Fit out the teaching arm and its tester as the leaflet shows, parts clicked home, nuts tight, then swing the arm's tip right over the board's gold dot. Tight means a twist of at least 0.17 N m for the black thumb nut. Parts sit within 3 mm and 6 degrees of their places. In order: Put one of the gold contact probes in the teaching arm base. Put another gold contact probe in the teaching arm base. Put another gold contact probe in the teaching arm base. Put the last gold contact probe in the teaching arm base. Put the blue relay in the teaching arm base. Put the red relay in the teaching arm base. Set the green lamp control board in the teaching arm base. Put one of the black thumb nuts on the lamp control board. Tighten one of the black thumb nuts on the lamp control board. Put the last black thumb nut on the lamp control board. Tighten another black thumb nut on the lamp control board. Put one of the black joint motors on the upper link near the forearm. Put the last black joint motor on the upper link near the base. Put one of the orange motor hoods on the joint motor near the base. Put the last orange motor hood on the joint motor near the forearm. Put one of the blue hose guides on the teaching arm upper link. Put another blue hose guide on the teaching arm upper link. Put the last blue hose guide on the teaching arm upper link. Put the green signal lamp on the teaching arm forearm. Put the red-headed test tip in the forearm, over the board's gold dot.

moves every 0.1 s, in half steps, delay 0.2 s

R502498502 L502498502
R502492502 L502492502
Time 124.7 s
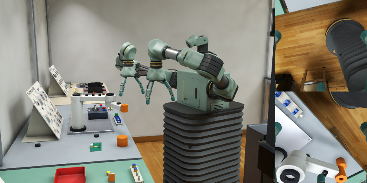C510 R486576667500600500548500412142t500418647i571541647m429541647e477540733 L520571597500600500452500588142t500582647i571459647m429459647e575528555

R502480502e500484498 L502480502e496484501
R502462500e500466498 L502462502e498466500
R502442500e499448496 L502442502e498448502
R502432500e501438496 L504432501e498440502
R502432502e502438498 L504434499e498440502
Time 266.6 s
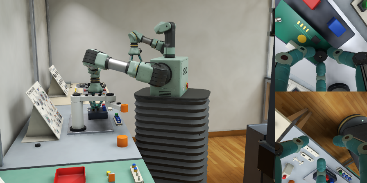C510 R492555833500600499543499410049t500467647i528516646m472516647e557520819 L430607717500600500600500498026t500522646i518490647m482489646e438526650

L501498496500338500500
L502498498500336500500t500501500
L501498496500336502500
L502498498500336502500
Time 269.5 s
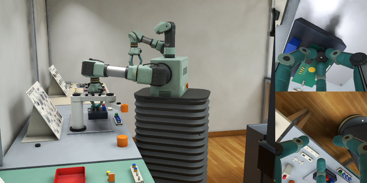C510 R492555833500600499543499410049t500467647i528516646m472516647e557520819 L430607717500600500459500409019t500517646i514491646m484491646e435540647

L502496498502650500500
L502498498502654500500
L502498498500654500500
L502498498500652500500
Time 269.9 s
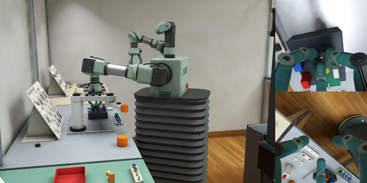C510 R492555833500600499543499410049t500467647i528516646m472516647e557520819 L430607717500600500408500461019t500517646i514492646m484491645e436536648

L504496497500640500500
L504496497500628500500
L504496497500618500500
L504498499500612500500
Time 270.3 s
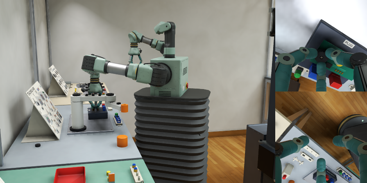C510 R492555833500600499543499410049t500467647i528516646m472516647e557520819 L429607717500600500408500539019t500518646i514492646m484491645e436533648

L504498499502610500500
L504498497502610500500
L504498497500610500500
L506498497500610500500
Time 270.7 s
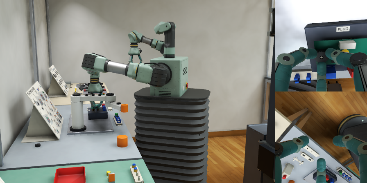C510 R492555833500600499543499410049t500467647i528516646m472516647e557520819 L429607717500600500447500585019t500518646i514491646m484492645e437531649

L506498497500610500500t500486493i487513491m517505492
L506498497500610498500i488515491m518502492
L506498497500610500500i489517491
L505498495500610500500
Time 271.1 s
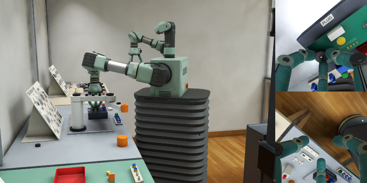C510 R492555834500600499543499410049t500467647i528516646m472516647e557520819 L429607718500600500503500600018t500517646i512488646m483495645e437530649

L503500495500610500500t500488495i491518492m517499494
L502504498500610500500t500496498i491509494m509502496
L502506500498610498500t500495498i490510494m509503496
L504506497498604498500i490510493m511503495
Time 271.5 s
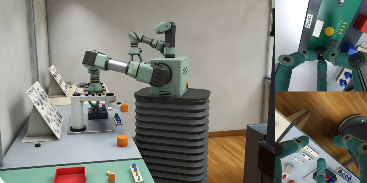C510 R492554833500600499543500410049t500467647i528516646m472516647e557520819 L430606717500600500558500582011t500512644i511490645m487495644e438528649

L504506497500576500500t500499499i495507496m507500497
L504504497500538500500t500507502i506505500m498495501
L502502498500496500500t500513503i513502502m493491503
L504502497500460500500t500512504i511502503m493492503
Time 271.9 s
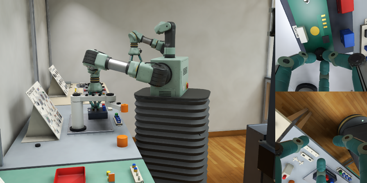C510 R492555833500600499543499410049t500467647i528516646m472516647e557520819 L430606717500600500590500543013t500512643i507485644m485498644e438527650

L504502497500420500500t500512503i511499502m495493502
L502500498500398500500t500497501i500503501m504499501
L501498496500414500500i497503500
L501500496500446500500
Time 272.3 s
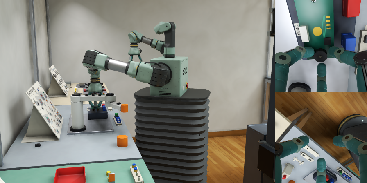C510 R492555834500600499543499410049t500467647i528516646m472516647e557520819 L430607718500600499578500562032t500525647i520488647m479489647e438527650

Lt500494500i495502500m505503500
Lt500494500i499500500m505503500
Lt500498499i498500499m502501499
Lt500494496i491505495m508505495
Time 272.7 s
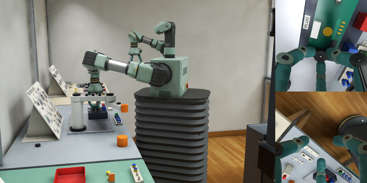C510 R492555833500600499543499410049t500467647i528516646m472516647e557520819 L430607717500600499556500583021t500518648i517491647m484491647e438528650

Lt500489493i483509491m514509491
Lt500489495i485508493m513508493
L502498498502504500500t500489495i485508493m514508493
L502496498502522500500t500488495i484508492m515508492
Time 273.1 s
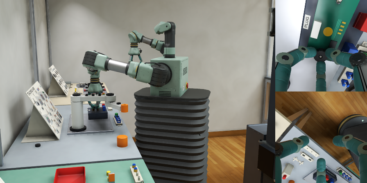C510 R492555834500600499543499410049t500467647i528516646m472516647e557520819 L430607717500600499555500583019t500517646i516492646m486492646e438528650

L502496498500544500500
L502496498500560500500
L502498498500570500500t500487494i484510491m517508491
L502498498500572500500t500485493i483513490m520508489
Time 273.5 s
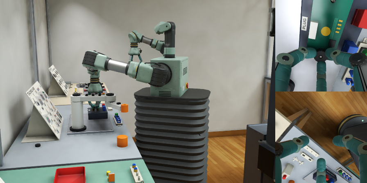C510 R492555833500600499543499410049t500467647i528516646m472516647e557520819 L430607717501600500566500575019t500517647i515490646m485493647e438528650

L501498496500570500500t500483491i482516487m523507487
L501498496500552500500i482519487m525506486
L501498496i483520487m525504487
Lm526502487
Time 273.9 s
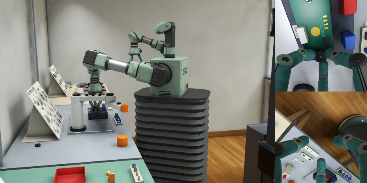C510 R492555833500600499543499410049t500467647i528516646m472516647e557520819 L430607717500600499589500546018t500516646i513488646m484496646e438527650

Lt500487494i486520488m524500489
Lt500492496i485510491m517505491
hold
Lt500491495i484511490m517506490
Lt500496498i490508494m512503494
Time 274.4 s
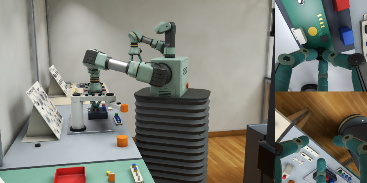C510 R492555833500600499543499410049t500467647i528516646m472516647e557520819 L430606717500600499592500538011t500511644i512491645m487497645e438527650

Lt500506501i501501499m500496499
Lt500513502i509497501m492492501
L504506497t500514503i510496502m491491502
Lt500515504i511495502m490491502
Li505498501m496496501
Lt500501500i501499500
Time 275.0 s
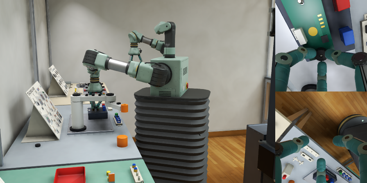C510 R492555833500600499543499410049t500467647i528516646m472516647e557520819 L430607717500600499593500538025t500521645i518489646m482491645e438527650

Lt500498500i499500500m501500500
hold
L502498498
L500500498
hold
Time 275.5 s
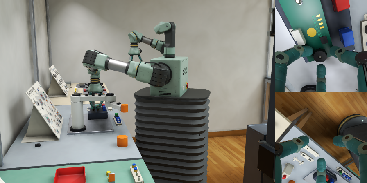C510 R492555833500600499543499410049t500467647i528516646m472516647e557520819 L430607717500600499592500538035t500525647i522487647m478487646e438527650

L502494498
L502488498
L504478497
L501466496t500503500i502499500m498499500
L501446494
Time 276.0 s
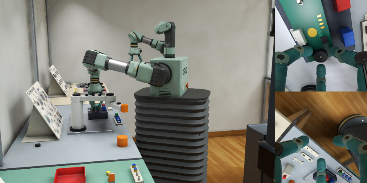C510 R492555833500600499543499410049t500467647i528516646m472516647e557520819 L430607717500600499592500538035t500525647i522487647m478487646e438527650

L498422490i502499500m498499500
L494390475500498500500
L488364453500494500500
L478358420500484500500
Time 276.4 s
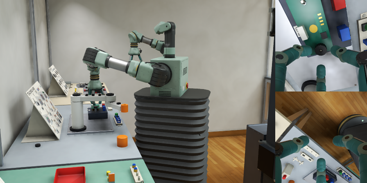C510 R492555833500600499543499410049t500467647i528516646m472516647e557520819 L430601717500600499592500538039t500528647i523486647m477486646e439523649

L467366392500476500500
L457390367500464500500
L448412351500456500500
L444436339500444500500
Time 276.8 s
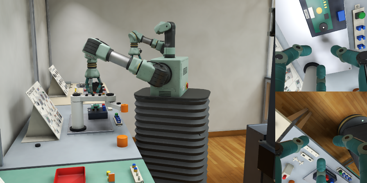C510 R492555834500600499543499410049t500467647i528516646m472516647e557520819 L426580708500600499590500544040t500528647i524486647m476486646e442510639

L441454333500436500500
L439472330500428500500
L436484328500422500500
L434494329500416500500
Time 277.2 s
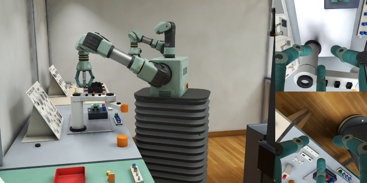C510 R492554833500600499543499410049t500467647i528516646m472516647e557520819 L417568684500600500575500566040t500528647i524486647m476486646e445504618

L432502329500410500500
L432510329498404500500
L430518329498400498500
L431526331498394498500
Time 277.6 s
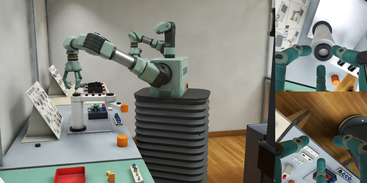C510 R492555833500600499543499410049t500467647i528516646m472516647e557520819 L407567658500600501539499592040t500528647i524486647m476486646e448506600

L429532334500388500500
L429538335498380500500
L428544338498374500500e494558466
L428550342498366500500
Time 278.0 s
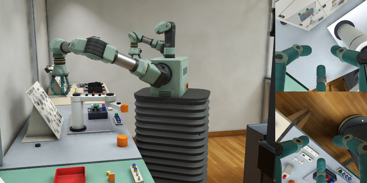C510 R492555833500600499543499410049t500467647i528516646m472516647e557520819 L395570632501600501484500599040t500528647i524486647m476486646e451511588

L430558350498362500500
L432566363498358500500
L437572381498356502500
L444582408498356502500
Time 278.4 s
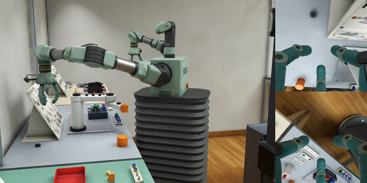C510 R492554833500600499543499410049t500467647i528516646m472516647e557520819 L384578607501600501423500564040t500528647i524486647m476486646e450520583

L453592437498358502500
L468612479498368500500
L483628517498384500500
L498638545498416500500
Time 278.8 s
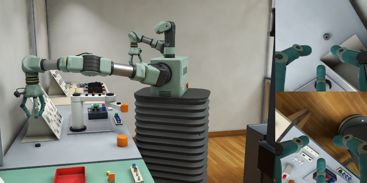C510 R492554833500600499543500410049t500467647i528516646m472516647e557520819 L374590590501600501400501492040t500528647i524486647m476486646e445531588

L508636558498446502500
L512614547500470502500
L511586531
L508550513
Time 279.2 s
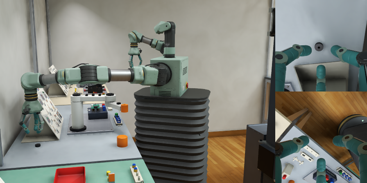C510 R492554833500600499543499410049t500467647i528516646m472516647e557520819 L372611595501600500418500443040t500528647i524486647m476486646e442542591

L505524505
hold
hold
hold
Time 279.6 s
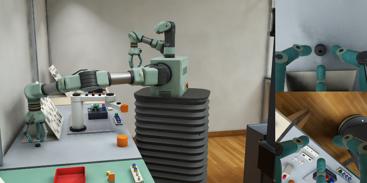C510 R492554833500600499543499410049t500467647i528516646m472516647e557520819 L372622598500600500422500438040t500528647i524486647m476486646e441548590

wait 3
L504496501
hold
L506496501
hold
hold
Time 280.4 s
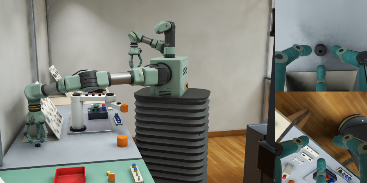C510 R492554833500600499543499410049t500467647i528516646m472516647e557520819 L373623599500600500422500438040t500528647i524486647m476486646e441548590

hold
hold
L504508499t500498499i498501499m502501499
L504518499t500494498i494504498m506504498
L504528499t500499500i499501500m501501500
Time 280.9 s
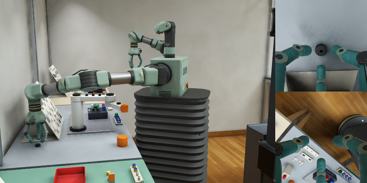C510 R492554833500600499543499410049t500467647i528516646m472516647e557520819 L373623599500600500422500438040t500528647i524486647m476486646e442548590

L504528499t500497499i496503499m504502499
L502522500t500501501i501499501m499499501
Lt500499500i498501500m502501500
Lt500501501i502499501m498499501
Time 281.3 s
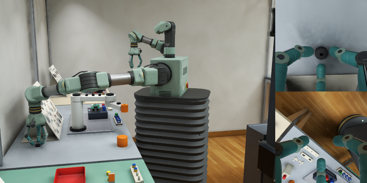C510 R492554833500600499543499410049t500467647i528516646m472516647e557520819 L373626599500600500422500438033t500525646i521488646m479488645e441550590

Lt500498499i497502499m503502499
Lt500498501i498501501m501501501
Lt500496501i497502501m503502501
Lt500497501i497502501
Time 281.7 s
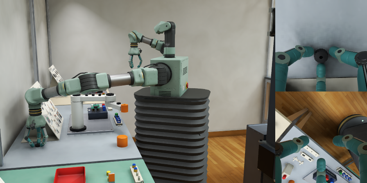C510 R492554833500600499543499410049t500467647i528516646m472516647e557520819 L373628599500600500422500438030t500524646i520489646m480489646e441551591

Lt500495500i496502500m504502500
Lt500494500i495503500m505503500
Lt500494500i495503500
Lt500498498i496502498m503502498
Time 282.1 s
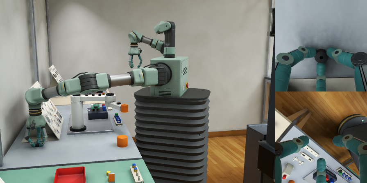C510 R492554833500600499543499410049t500467647i528516646m472516647e557520819 L373628599500600500422500438022t500519647i516491647m483490647e441551591

L504498499t500495496i492504495m507504495
Lt500491495i488507493m511507493
hold
Li489506494m510506495
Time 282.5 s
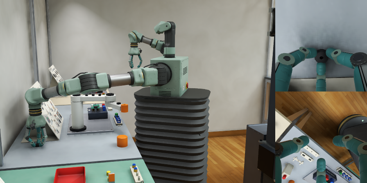C510 R492554833500600499543499410049t500467647i528516646m472516647e557520819 L373628599500600500422500438020t500518646i515491647m484491646e441551591

hold
hold
L504490499
L504482499
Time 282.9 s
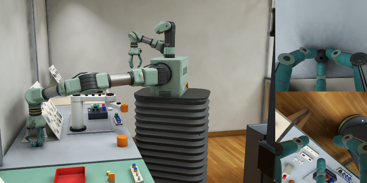C510 R492554833500600499543499410049t500467647i528516646m472516647e557520819 L373628599500600500422500438019t500518646i514492646m484491646e441551591

L504462497
L505440495
L512402488
L523370478500498500500
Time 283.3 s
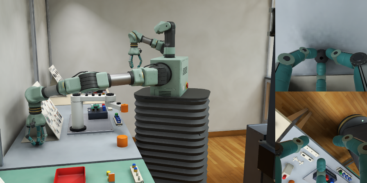C510 R492554833500600499543499410049t500467647i528516646m472516647e557520819 L373625599500600500422500438019t500518646i514492646m484491646e442550590

L539348467500496500500
L556340462500492500500
L580344468500486500500
L599352485500480498500
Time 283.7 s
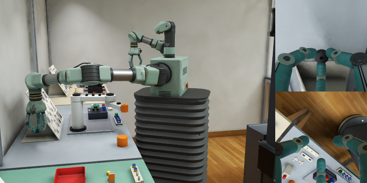C510 R492554833500600499543499410049t500467647i528516646m472516647e557520819 L376606595499600500423500437019t500518646i514492646m484491646e445540584

L614368515500472498500
L621384546500466498500e569446442
L621402581500460498500
L617418606500458498500
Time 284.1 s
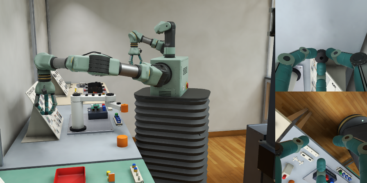C510 R492554833500600499543499410049t500467647i528516646m472516647e557520819 L391583594499600500430500429019t500518646i514492646m484491646e456528571

L609432630500458498500
L599442641500458498500
L587452654500458498500
L578460661502460498500
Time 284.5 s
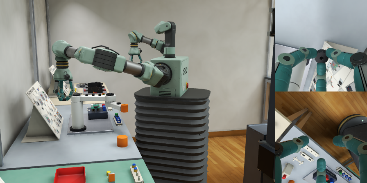C510 R492554833500600499543499410049t500467647i528516646m472516647e557520819 L408571610499600500447499415019t500518646i514492646m484491646e464522566

L571468666502462498500
L563472670502464498500e440466599
L556478673502464500500e437464618
L550482676502466500500
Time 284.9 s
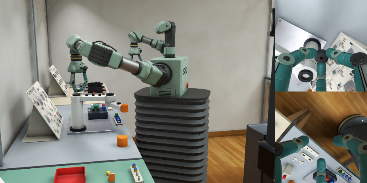C510 R492555833500600499543499410049t500467647i528516646m472516647e557520819 L420564635499600499467499406019t500518646i514492646m484491646e458517574

L544488677502468500500i490507494m511505495
L536492678502468500500
L530498679502470500500
L524504678502470500500
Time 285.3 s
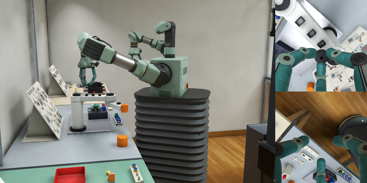C510 R492555833500600499543499410049t500467647i528516646m472516647e557520819 L427562662499600499485499401019t500518646i515492646m485491646e449511593

L518512677502472500500
L512520677502474500500
L505530676502476500500
L499540673502480500500
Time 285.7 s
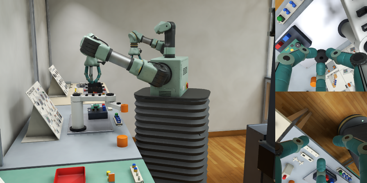C510 R492555834500600499543499410049t500467647i528516646m472516647e557520819 L431563691500600499501499400019t500518646i515492646m485491646e442509618

L492558666502482500500
L486576657502484502500
L479600639502486502500i489506495m509506496
L475620618502490502500
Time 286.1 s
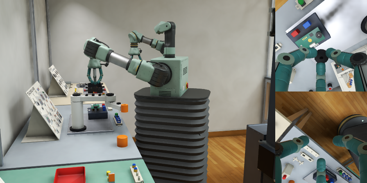C510 R492555834500600499543499410049t500467647i528516646m472516647e557520819 L430570718501600499512499401019t500518646i515492646m485491646e441513646

L476636587502494502500
L481640558
L487620531
L494590513
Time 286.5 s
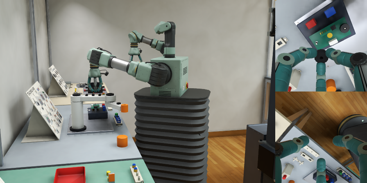C510 R492555834500600499543499410049t500467647i528516646m472516647e557520819 L427588737501600499518499402019t500518646i515492646m485491646e444526667

L496552503
hold
hold
hold
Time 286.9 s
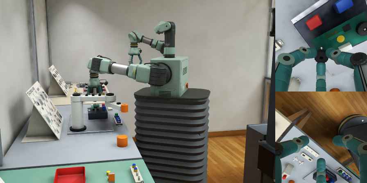C510 R492555833500600499543499410049t500467647i528516646m472516647e557520819 L425602740500600500518500402019t500518646i515492646m485491646e445537672

hold
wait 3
L501496494
hold
Lt500492497i489506494m510507495
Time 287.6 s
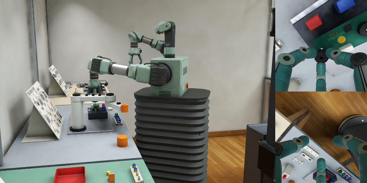C510 R492555833500600499543499410049t500467647i528516646m472516647e557520819 L425603740500600500518500402019t500518646i515492646m485491646e444538672

hold
hold
L503502495500500502500
L504508497
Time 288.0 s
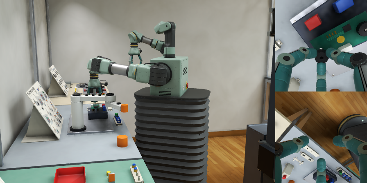C510 R492555833500600499543499410049t500467647i528516646m472516647e557520819 L425603740500600500518500402019t500518646i514492646m484491646e444538672

L506514497
L504516497
L504516497
L503514495
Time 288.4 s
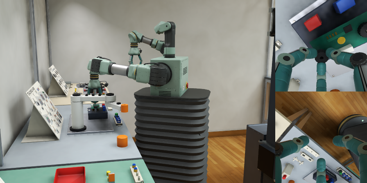C510 R492555833500600499543499410049t500467647i528516646m472516647e557520819 L425605740499600500518500402019t500518647i514492646m484492646e444539672

hold
hold
hold
hold
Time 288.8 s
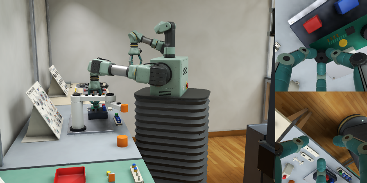C510 R492555834500600499543499410049t500467647i528516646m472516647e557520819 L425607740499600500518500402019t500518646i514491646m484491646e444540672

L501498496500546500500t500490495i488508493m513507493
L501498496500592498500
L501498496500632498500m514507493
L501498496500648500500
L502498498500654500500i487509493
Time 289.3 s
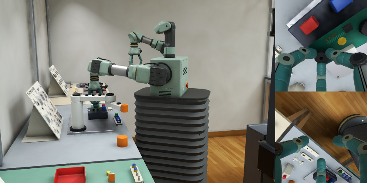C510 R492555833500600499543499410049t500467647i528516646m472516647e557520819 L425607740499600500500500400019t500517646i514491646m484491646e444540672

L504498497500656500500
L504498497500656500500
L504498497500656500500
L502498498500658500500
